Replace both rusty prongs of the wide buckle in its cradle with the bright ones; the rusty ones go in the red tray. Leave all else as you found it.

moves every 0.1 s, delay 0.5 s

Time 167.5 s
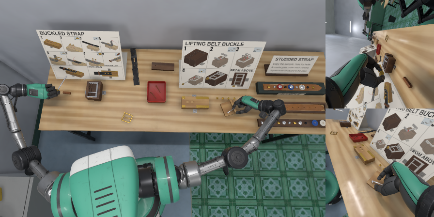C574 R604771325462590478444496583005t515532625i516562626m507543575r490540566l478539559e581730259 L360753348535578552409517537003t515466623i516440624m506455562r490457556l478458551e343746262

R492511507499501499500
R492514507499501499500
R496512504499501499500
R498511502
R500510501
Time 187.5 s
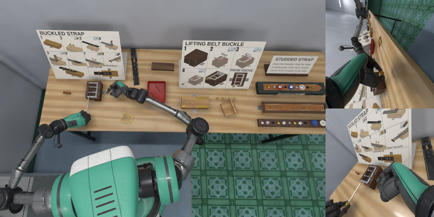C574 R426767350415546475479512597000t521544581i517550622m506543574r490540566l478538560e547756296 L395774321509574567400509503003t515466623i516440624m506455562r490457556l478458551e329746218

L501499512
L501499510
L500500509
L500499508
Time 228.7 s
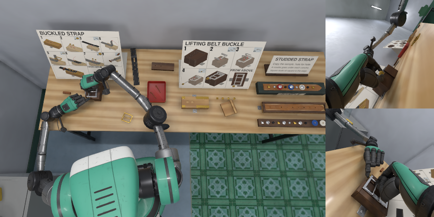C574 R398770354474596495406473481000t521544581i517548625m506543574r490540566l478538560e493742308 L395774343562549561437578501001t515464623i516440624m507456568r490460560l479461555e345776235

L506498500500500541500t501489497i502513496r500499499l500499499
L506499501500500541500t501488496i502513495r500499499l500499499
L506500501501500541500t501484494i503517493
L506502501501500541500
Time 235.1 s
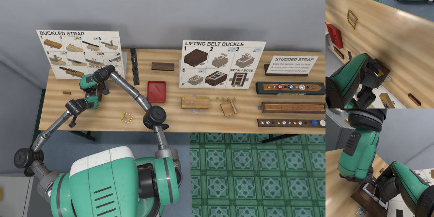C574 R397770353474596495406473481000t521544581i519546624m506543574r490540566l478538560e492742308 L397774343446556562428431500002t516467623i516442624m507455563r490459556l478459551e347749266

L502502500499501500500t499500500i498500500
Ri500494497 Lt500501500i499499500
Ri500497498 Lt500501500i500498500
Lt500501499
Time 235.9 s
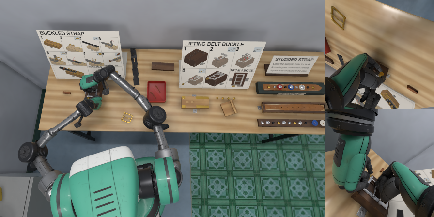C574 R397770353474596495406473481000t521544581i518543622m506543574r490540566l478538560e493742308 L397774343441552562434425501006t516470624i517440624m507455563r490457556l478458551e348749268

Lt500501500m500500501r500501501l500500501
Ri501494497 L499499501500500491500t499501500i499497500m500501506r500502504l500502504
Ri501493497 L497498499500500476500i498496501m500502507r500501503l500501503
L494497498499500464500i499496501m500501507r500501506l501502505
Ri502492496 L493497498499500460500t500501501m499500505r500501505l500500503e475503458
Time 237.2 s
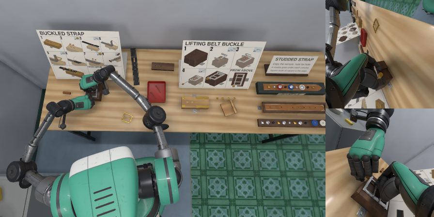C574 R397770353474596495406473481000t521544581i518542622m506543574r490540566l478538560e492742308 L396773342502579561400502502014t515474625i516433625m507457573r490460565l478460558e335753244

L496506503499499467500l500501501
L498504502500500483500
hold
hold
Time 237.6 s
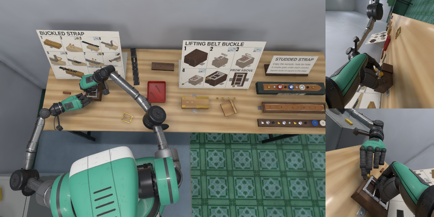C574 R397770353474596495406474481000t521544581i518542622m506543574r490540566l478538560e492742308 L395773343550562561422562501014t515474625i516433625m507456574r490460566l479460559e338764236

hold
hold
L501500501
L502499501
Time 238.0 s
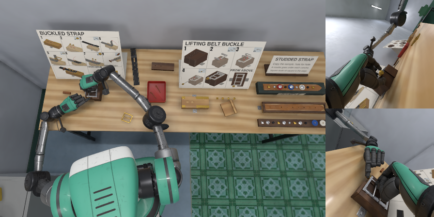C574 R397770353474596495406474481000t521544581i518542622m506543574r490540566l478538560e492742308 L394774343562549561437578501014t515474625i516433625m507456574r490460566l479461560e344774235

hold
L501500500
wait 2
L500500502t500496500i500502500
L500500503t500494500i500505500
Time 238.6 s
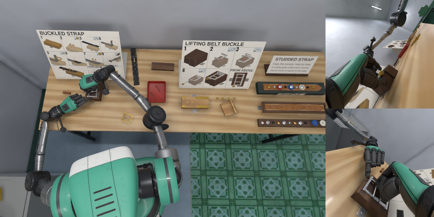C574 R397770353474596495406474481000t521544581i518542622m506543574r490540566l478538560e492742308 L395774343562549561437578501014t515474625i516433625m507456574r490460566l478461560e344774235

Lt500494500
Li500505500
Lt500489497i501510497m500500499l500500499
L501501501500500503500t502478491i504522491m500500497r500500497l501500497
L502499501500500516500t500501500i500502500m499500500r500500501l501500500
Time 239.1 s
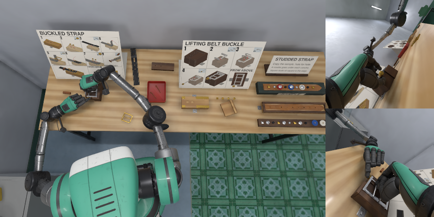C574 R397770353474596495406474481000t521544581i518542622m506543574r490540566l478538560e492742308 L394774343562549561437578501012t515472625i516434625m507456574r490460566l478461560e344774235

L505497501500500531500t500498500i500505499r500500501
L507496500501500539500t501489496i501514495m500500499r500500499l500499499
L507497500501500541500t502478492i503523491m500500497r500500497l500500497
L506498500500500541500t502482493i503518493r500500497l501500497
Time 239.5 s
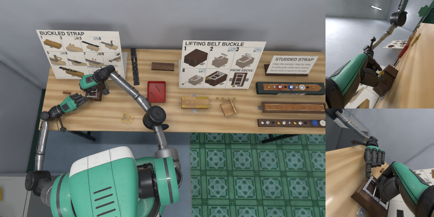C574 R397770353474596495406474481000t521544581i518542622m506543574r490540566l478538560e492742308 L395774344562550561436577501001t515464624i516438625m507456573r490460565l479461559e344773235

L506499500500500541500t502484494i503516494m500500497r500500497l501500498
L507500500500500541500t502485495i503514495m500500497r500500497l501499498
L507501500501500541500t501486495m500500497r500500497l500500498
L508502501501500541500i502513495m500500497r500500497l500500498
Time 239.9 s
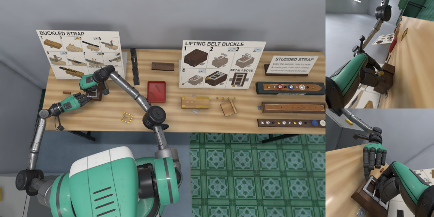C574 R397770353474596495406474481000t521544581i518542622m506543574r490540566l478538560e492742308 L395773344536570561410544502002t515465624i515439625m506456572r490460564l479461558e337760239

L508503501500500541500t501487496i501513496m500500497l500500498
L507504501500500541500i501512496m500500497r500499498l500499498
L507504501500500539500t502485495i502512496m500500497
L505502501500500525500t501486495i502511496m500499498r499499499l500499499
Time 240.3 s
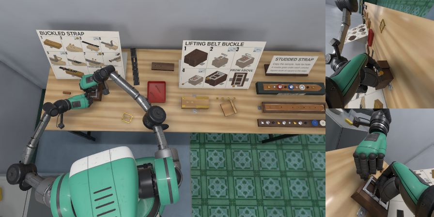C574 R397770353474596495406474481000t521544581i518542622m506543574r490540566l478538560e492742308 L396773344491578562401488501002t515465624i516440625m506456569r490460561l479460555e337751250

L504501501500500510500t500487496i501509497m500499498r499499499l500499499
Lt499488496i501508497
Lr500499499l500499499
Lt500491497i501506498
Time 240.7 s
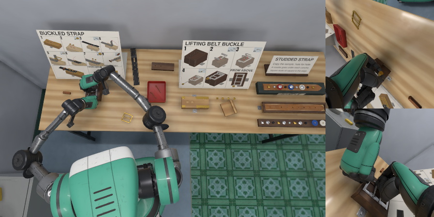C574 R397770353474596495405474481000t521544581i518542622m506543574r490540566l478538560e492742308 L397774344450560562423436501002t516466624i516441625m506456565r491460558l479460552e346749265

L503500501499501500500t500497499i500502499
Lt500501500i499500500r500501501l500501501
L503501500t500501500i500499500
Lt500502500i500499500
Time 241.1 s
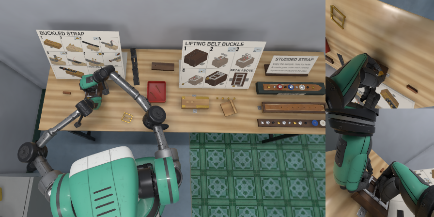C574 R397770353474596495405474481000t521544581i518542622m506543574r490540566l478538560e492742308 L397774344441551562434425500003t516466624i516441625m506455562r490458557l478459551e348748268

Lt500502500i500498500
Lt500505499i500495500m500500502r500500501l501500501
Lt499506500m500500504r500500503l500500503
Lt499504500i500496501m500501504l500501503
Li499498501m500501507r500499505
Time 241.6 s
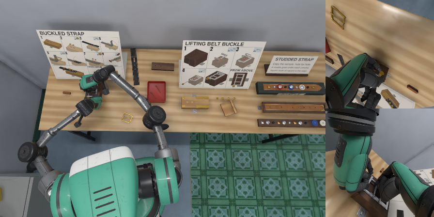C574 R397770353474596495406474481000t521544581i518542622m506543574r490540566l478538560e492742308 L397774344441551562434425501006t517469624i516439625m506455562r490459557l478459552e348748268

L500500501500500497500t499500500i499498500m500500505r500501505l501502503
L498498500500500484500i499498500m500499504r500501505l501501503
L496497499499500469500m500500502r500500502l501501503e477502470
L494496499499500461500m500500502r500500501
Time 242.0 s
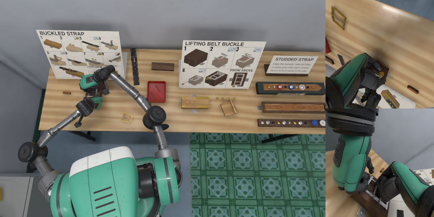C574 R397770353474596495406474481000t521544581i518542622m506543574r490540566l478538560e492742308 L397774344441552562434425501014t516474624i516434625m506455566r490459560l478460554e348748268

L494497499499500459500i499497500m500500502l500500501
L494497499499500459500l500499501
L494498500499500458500i499497501m500500502
L494500501499500458500m500501501
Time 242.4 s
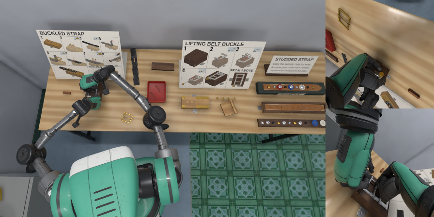C574 R397770353474596495406473481000t521544581i518542622m506543574r490540566l478538560e492742308 L397774343454563562420440501015t515474624i515434625m506456571r490460565l479461558e343749262

L494501503500500459500
L494502504500499459500
L494504503499499459500i500501499
L494506503499500459500
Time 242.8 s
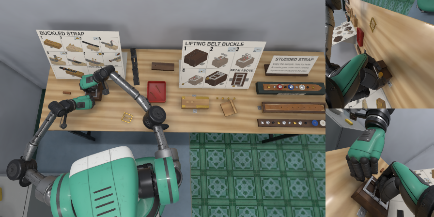C574 R397770353474596495406474481000t521544581i518542622m506543574r490540566l478538560e492742308 L396773342497579561400494502015t515474624i515432625m507456574r490460566l479461559e336752246

L495506503500500461500i500501500e528548494
L497505502500500475500e523535497
L500503501500500490500
hold
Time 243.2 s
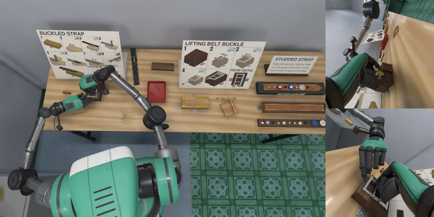C574 R397770353474596495406474481000t521544581i518542622m506543574r490540566l478538560e492742308 L395773343540568561413550501015t515474624i515431626m507457574r490460566l479461559e337761237

hold
L501501502t500498500i500505499
L502501502t500496500i501507500
Lt500496500
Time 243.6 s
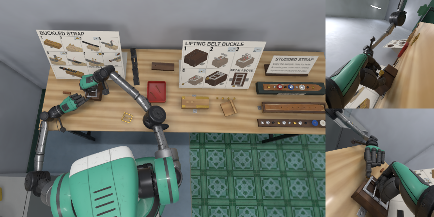C574 R397770353474596495406474481000t521544581i518542622m506543574r490540566l478538560e492742308 L394774343562549561437578501015t515474624i515432626m507457574r490460566l479461559e344774235

Lt500496500i500502500
Lt500496500i500500499
L500501501500500503500t500498499i501506498
L502499501500500516500t501486495i503519494m500500498r500500498l500500499
L505497501500500531500t503473488i506532486m500500497r500500497l500500497
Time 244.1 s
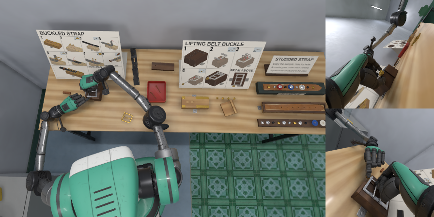C574 R397770353474596495406474481000t521544581i518542622m506543574r490540566l478538560e492742308 L395774344562549561437578501010t515472624i515436626m507457574r490460566l479461559e345775235

L506496500500500540500t505461478i509542474m500500497r500500497l501500497
L506497500500500541500t505461477i509541473m500500497r500500497
L506498500501500541500t505463479i509540475m500500497r500500497l501499498
L507499500501501541500t505467483i508537479m500500497r500500497l500500498
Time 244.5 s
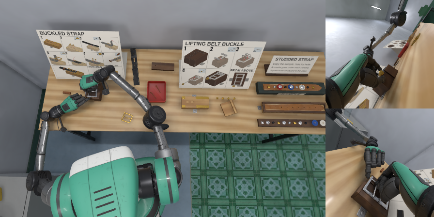C574 R397770353474596495406474481000t521544581i518542622m506543574r490540566l478538560e492742308 L395774344560551561435576501005t515467624i516437625m507457574r490460566l479461559e343772236

L507500500500500542500t504473487i507533483m500500497r500500497l500500498
L508501500500500542500t503478491i505527488m500500497r500499497l500500498
L508502501501500541500t502484494i504521492m500500497l500499498
L507503501501500541500t501488496i503516494m500500497r500499498l500499498
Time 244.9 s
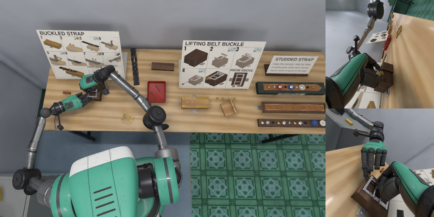C574 R397770353474596495405474481000t521544581i518542622m506543574r490540566l478538560e492742308 L396773344520576562403524501000t515464622i516440625m507457569r490460561l479460556e336757241

L507504501500500541500t500492498i501511496
L507504501500500539500t500495499i499508498m500499498r499499499l500499499
L504503501500499525500i500507498l500499499
L502502501500500511500t500488496i501508497r500498499
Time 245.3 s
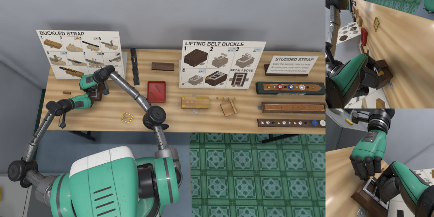C574 R397770353474596495406474481000t521544581i518542622m506543574r490540566l478538560e492742308 L396773344480576562404473502002t516466623i516441625m507456566r490460558l479460553e339751254

L500501501500500502500t499491497i501506497m500499500
Li501506498
hold
Lt500497500i500502500
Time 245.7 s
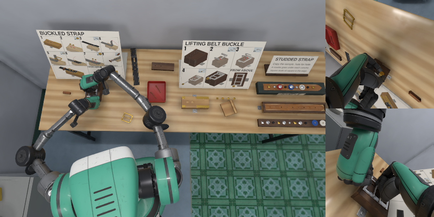C574 R397770353474596495406474481000t521544581i518542622m506543574r490540566l478538560e492742308 L398774344444554563431427501004t517469624i516442625m507456563r490459557l478459552e348749267

Lt500501500i500499500m500501500
Lt500501500
Lt500502500i500498500
Lt500502500
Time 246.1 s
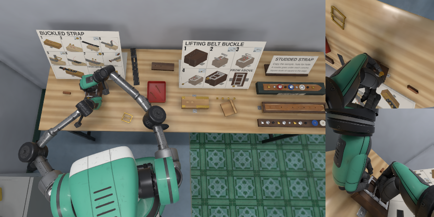C574 R397770353474596495406474481000t521544581i518542622m506543574r490540566l478538560e492742308 L397774344441552562434425500006t516469624i516441625m507455563r490457556l478458551e348749268

Lt500505500i499494500m500500502r500501501l500501501
Li499494500m500502504r500503503
Lt499502500i499495500m499501507r500502507l501502505
Li499496500m499500504r499500505l501501504
L501500501500500498500m500500503r500500503l501502503
L499498500499500484500i499496501m500500502r500500502l501501503e487499485
L497497499499500469500m500500502r500500502
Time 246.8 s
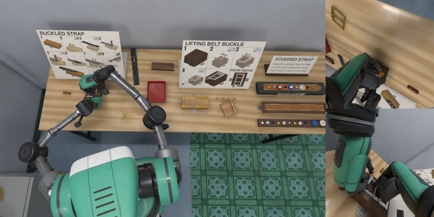C574 R397770353474596495406474481000t521544581i518542622m506543574r490540566l478538560e492742308 L397774344441552562434425500012t516473624i516437625m507456564r490458557l478459551e348749268

L495496498499500460500i499496501m500500502r500500502l500500502
L495497499499500458500m500500502r500500502
Ri501493497 L495497499499500459500i499495501m500500502l500500501
L494498500500500459500m500500502r500500501
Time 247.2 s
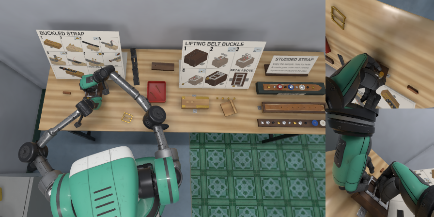C574 R397770353474596495406474481000t521544581i518542622m506543574r490540566l478538560e492742308 L397774344443553562432427501013t515474624i516435625m506457570r490459562l479461556e346749266

L494500501500500459500m500499502
Ri500492496 L493501503499500459500l500499501
L493503504499500459500
Ri500493496 L494504504499500458500i500502499
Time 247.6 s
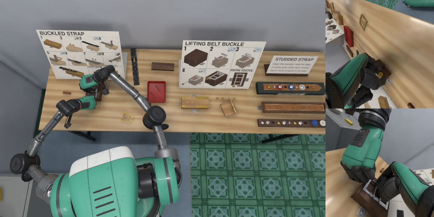C574 R397770353474596495405474481000t521544581i518542622m506543574r490540566l478538560e492742308 L397773342479576561404473501014t515474624i515433625m506457572r490459565l479461558e337751250

L494506503499499458500i500503499
Ri501496497 L495506503500499461500
Ri501496498 L497505502500499475500
Ri500495498 L500503501500500490500
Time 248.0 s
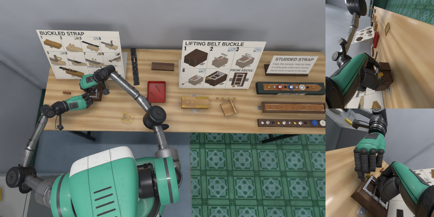C574 R397770353474596495405474481000t521544581i519541622m506543574r490540566l478538560e493742308 L396773342524576561404530502016t515474624i515429626m506457574r490459566l479461559e336758238

Ri500492497
Ri501494497
hold
Ri502493496
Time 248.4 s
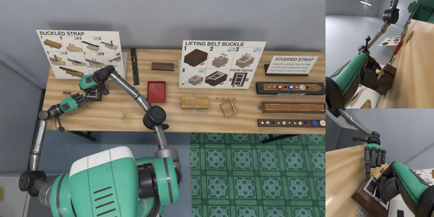C574 R397770353474596495405474481000t521544581i520542622m506543574r490540566l478538560e492742308 L394774343561550561436577500015t515474624i515431625m506457574r490459566l479461560e344774235

Ri501494497 L501501502t499496500i500505500
Ri501495497
Ri501496498 L501501503t500496500i500505500
Ri498499499 Lt500496500i500505500
